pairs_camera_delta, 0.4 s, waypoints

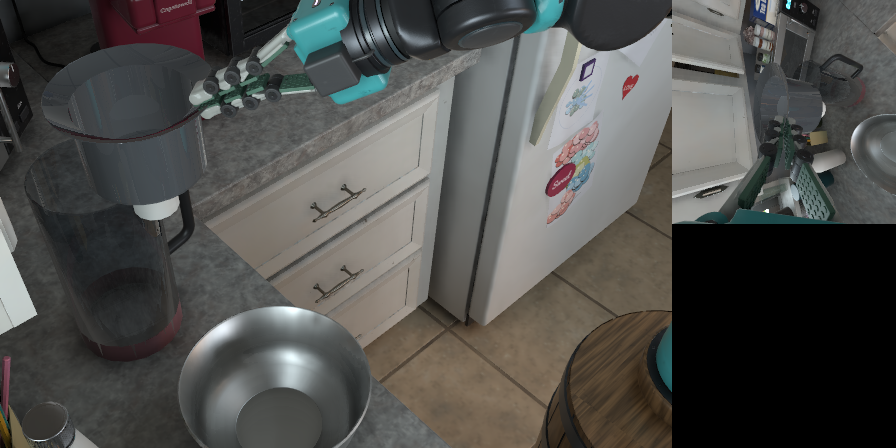R -110 -116 709, -85 24 47, 49 68 55, 2. Camera 1763, 0 -71 -70

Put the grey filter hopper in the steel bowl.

position x=+86 y=+85 z=+11 rotation rx=+0.0 ry=-6.0 rz=-5.9 grip=-2
